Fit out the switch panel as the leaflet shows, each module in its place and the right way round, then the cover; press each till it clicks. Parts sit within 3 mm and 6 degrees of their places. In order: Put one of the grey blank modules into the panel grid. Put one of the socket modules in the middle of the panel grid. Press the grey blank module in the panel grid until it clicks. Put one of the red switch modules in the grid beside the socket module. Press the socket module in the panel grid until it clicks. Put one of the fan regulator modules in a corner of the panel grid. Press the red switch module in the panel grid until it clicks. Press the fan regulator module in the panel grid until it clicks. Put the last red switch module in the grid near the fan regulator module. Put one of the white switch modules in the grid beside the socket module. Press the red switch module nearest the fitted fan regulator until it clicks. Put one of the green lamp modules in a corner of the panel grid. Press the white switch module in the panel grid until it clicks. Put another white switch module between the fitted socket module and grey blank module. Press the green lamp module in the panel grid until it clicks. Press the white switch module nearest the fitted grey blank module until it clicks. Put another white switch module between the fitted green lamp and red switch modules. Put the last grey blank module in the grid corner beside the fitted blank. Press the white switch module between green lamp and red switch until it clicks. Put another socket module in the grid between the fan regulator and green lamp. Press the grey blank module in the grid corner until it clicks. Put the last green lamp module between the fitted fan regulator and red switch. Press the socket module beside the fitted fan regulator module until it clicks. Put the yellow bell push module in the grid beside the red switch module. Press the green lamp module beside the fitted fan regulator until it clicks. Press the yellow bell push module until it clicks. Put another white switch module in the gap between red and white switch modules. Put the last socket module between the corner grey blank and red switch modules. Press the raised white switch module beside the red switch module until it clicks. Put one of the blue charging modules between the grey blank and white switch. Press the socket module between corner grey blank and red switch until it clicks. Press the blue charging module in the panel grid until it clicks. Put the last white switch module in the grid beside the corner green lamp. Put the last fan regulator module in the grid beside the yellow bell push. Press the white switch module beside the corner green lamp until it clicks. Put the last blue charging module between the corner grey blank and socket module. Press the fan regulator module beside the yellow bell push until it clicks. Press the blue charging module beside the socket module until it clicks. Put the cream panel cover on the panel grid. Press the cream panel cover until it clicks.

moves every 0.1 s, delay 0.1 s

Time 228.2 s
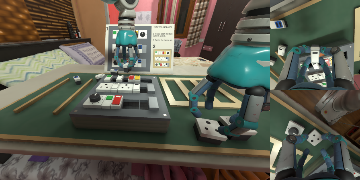C529 R540537285500600500403500525050t500468623i531500623m500531623r469500623e609469269 L493529351501600500591499542030t500522622i521500622m500478622r479500622e433459316

L499500462500479499500
L499504478500486499500
L500504490500493500500
hold
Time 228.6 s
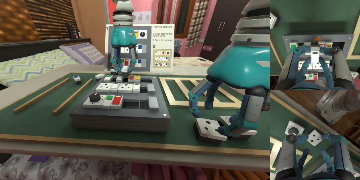C529 R540537285500600500403499525050t500468623i531500623m500531623r469500623e609469269 L492530336502600501576498565030t500522622i521500622m500478622r479500622e426453314

L500500499
hold
hold
hold
R500502499 L500503500499499500500
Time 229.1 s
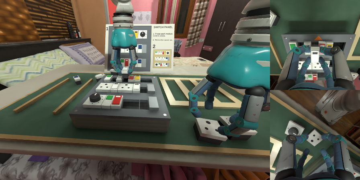C529 R540537285500600500403500525050t500468623i531500623m500531623r469500623e609469269 L492530336502600501575498566030t500522622i521500622m500478622r479500622e426453314

R500505499 L499507501499498500500
R500506500 L499508500
R500506500 L500506499t500493497i489500495m500511495r511500495
R500507499 L500503499t500498499i496500499m500504499r504500499
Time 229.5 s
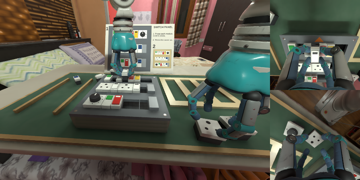C529 R540539285500600500403500525050t500468623i531500623m500531623r469500623e609470269 L492533337501600499574499567030t500522622i521500622m500478622r479500622e427455315

R500507499 L500501499t500501500i501500500m500499500r499500500
R500507500 L500500499t500502500i502500500m500498500r498500500
R500506500 L500500499t500503500i503500500m500497500r497500500
R500505499 Lt500504500i504500500m500496500r496500500
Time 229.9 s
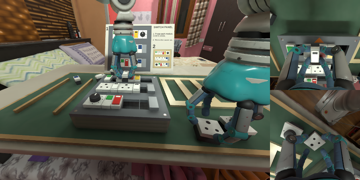C529 R540543285500600500403500525050t500468623i531500623m500531623r469500623e609473269 L492535337502600500574499567034t500524622i523500623m500476623r477500623e427456315

R500503499 L500498499t500507500i508500500m500493500r492500500
R499502499 L500490499t500505500i509500500m500492500r491500500
R499501499t500505500i496500500m500496500r505500500 L500483499t500497501i498500501m500502501r502500501
R500500499t500506500i495500500 L500485499t500490501i490500501m500510501r510500501
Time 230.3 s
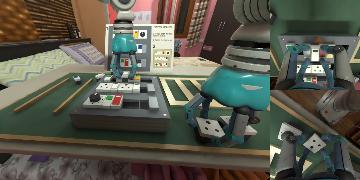C529 R540545285500600500403499525050t500468623i531500623m500531623r469500623e609474269 L492533337501600499574499567046t500530622i529500623m500471623r471500623e427455315

Rt500506500m500496500r506500500 L500492499500500501500t500489500m500511500r511500500
R500500500t500501500i495500500m500496500r502500500 Lt500488500i487500500m500513500r513500500
Rt500504499i495500499m500496499r506500498 L500499499t500490500i489500499m500511499r511500499
Rt500508497i489500496m500490497r512500496 Lt500496498i493500497m500507497r507500497
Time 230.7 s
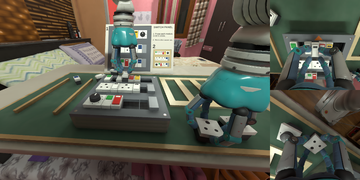C529 R540546285500600500403499525042t500472624i528500623m500528623r472500624e609475270 L492530337501600499574500567025t500519623i520500624m500480624r481500624e427453314

Rt500513495i483500493m500484494r517500493 L500501499t500497500i496500500m500504500r504500500
Rr517500493 L500504499t500498499i497500499m500503499r503500499
L500508499t500494498i492500497m500508497r508500497
L500511499t500499500i499500500m500501500r501500500
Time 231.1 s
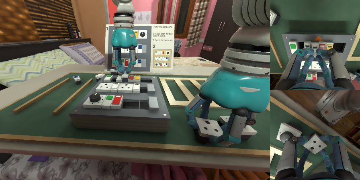C529 R540546285500600500403499525039t500474623i527500623m500527623r474500623e609475270 L492531336501600499574500567012t500513623i512500623m500488623r488500623e427454315

L500514499500500501500t500497499i495500498m500505498r505500498
L499517499t500495497i491500495m500509495r509500495
L499519499t500492496i487500493m500512493r512500493
L498519498i489500494
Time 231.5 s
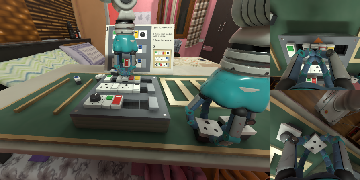C529 R540546285500600500403499525039t500474623i527500623m500527623r474500623e609475270 L493534337501600500574499567003t500508620i507500620m500492620r493500620e428456315

R500498500 L498511498t500495498m500510495e501502500
R499493501 L498499498t500502500i498500498m500503498r502500498
R498487501 L497487499499501501500t500513503i512500502m500489502r488500502
R496483501 L496485504500508500500t500521503i521500503m500479503r479500503
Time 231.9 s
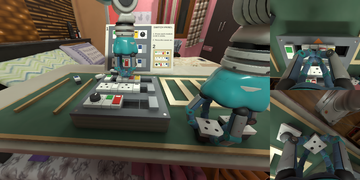C529 R540545285500600500403499525039t500474623i527500623m500526623r474500623e609474270 L492535337500600500574500567001t500508620i507500620m500493620r493500620e428456315

R495481500 L494490510500517500500i521500503m500480503r479500503
R488478503499499499500 L489497522500530500500t500511501
R480477506499498499500 L485499534500541500500m500493501r493500501
R475477507500497500500 L481499539501546500500
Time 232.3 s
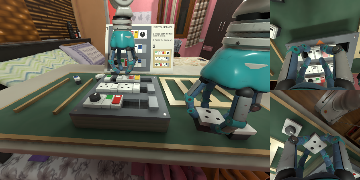C529 R537537286500600500403500524039t500474623i527500623m500526623r474500623e606470271 L489531342500600500589500545041t500528623i526500623m500474623r474500623e426456315

R473478508500497501500 L481498541501548500500
R461485512500495501500e462493516 L481498541501547500500
R447493517500493500500e447496519 L481499541501546500500
R442497518500492500500 L480499540501546501500
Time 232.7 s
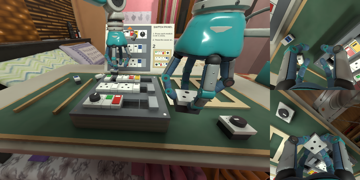C529 R524529291500600500402500519039t500474623i527500623m500527623r474500623e594465277 L481531361501600502597500477045t500529623i529500623m500471623r471500623e425462316

R444498517500493500500 L482498538502546501500
R456500513500494500500 L486502532502542501500
R472503508500496501500 L488512524501535501500
R487504505501498501500 L493514515501524501500
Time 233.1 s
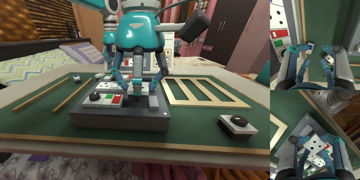C529 R501528298500600499400500508039t500474623i527500623m500527623r474500623e570466283 L474532378502600504562502422045t500529623i529500623m500471623r471500623e432468317

R496502502 L498507506501511500500
R499500499 L499501501501503500500
hold
hold
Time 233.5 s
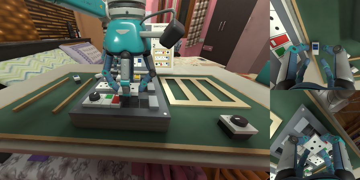C529 R497530300500600499400500506039t500474623i527500623m500526623r474500623e567467283 L472536382502600504544503410045t500529623i529500623m500471623r471500623e436473317

L500498499500500500500
L500498499
hold
hold
R501499498 L500501500
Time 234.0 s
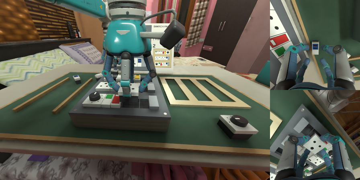C529 R497530300499600499400499506039t500474623i527500623m500526623r474500623e567467283 L472537382502600504544503410045t500529623i529500623m500471623r471500623e436473317

R501500498 L500504500
R501503498 L500505499
R500506498500499500500 L500505499
R500507498 L500506499
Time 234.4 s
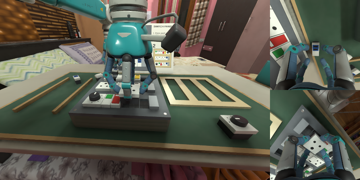C529 R498531299499600499400499506039t500474623i527500623m500527623r474500623e567468283 L472539382502600504544503410045t500529623i529500623m500471623r471500623e437474316

R500507499t500509497i488499496m501488496r512499496 L500506500
R500505499t500503499i496500499m500496499r504500499 L499506500
R500503499t500499500i501500500m500501500r499500500 L500506499
Rt500498500i502500500m500502500r498500500 L500505499
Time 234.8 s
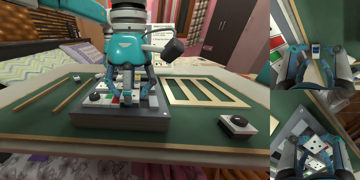C529 R498534299499600499400499506040t500473623i528500623m500527623r473500623e567470283 L472542382502600504544503410045t500529623i529500623m500471623r471500623e438476316

Rt500497500i503500500m500503500r497500500 L500503499
Rt500496500i504500500m500505500r496500500 L500502499
R500498499t500495500i505500500m500507500r495500500 L500502499
R500491499m500508501
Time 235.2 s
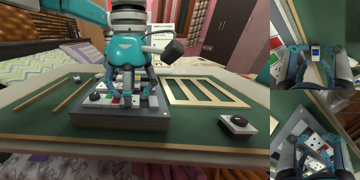C529 R498534299499600499400499506047t500469623i531500623m500530623r469500623e567470283 L472544382502600504544503410045t500529623i529500623m500471623r471500623e438477316

R500485500t500506500i495500500m500497501r505500500 L499500499t500496500i496500500m500505500r504500500
R499487499t500513500i488500500m500489500r512500500 Lt500495500r505500500
R499494499t500513500i488500500m500488500r512500500 Li495500500m500506500r505500500
Rt500506500i488500500m500487500r512500500 Lt500495500i495500500m500506500r505500500
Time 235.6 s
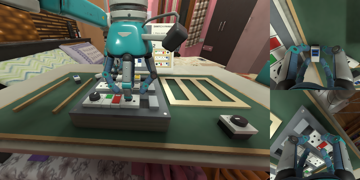C529 R498530299499600499400499506039t500475624i526500623m500528623r474500624e567468283 L471545382502600504544503410038t500525623i526500623m500475623r474500623e438478316

Rt500506500i494500500m500494500r506500500 L500499500t500495500i495500500r505500500
R499499499501500499500i495500500m500494500r505500500 Lt500499500i499500500m500502500r501500500
R499500499t500504498i495500498m500495498r505500498 Lt500496498i493500497m500508496r507500497
R500504499t500501500i498500500m500497500r502500500 L500499499t500492496i488500495m500514494r513500494
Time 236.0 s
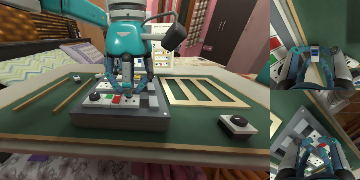C529 R497530299500600500400500506023t500483624i518500623m500519624r482500624e567468283 L471545382502600504544503410033t500523623i524500623m500477624r476500624e439478316

R500508499 Lt500493497m500512495r512500495
R500511499r499500500 Li490500496
R500513499e499505500 Lt500493497m500511495
R500515499 L500496499i490500496m500512495r512500495
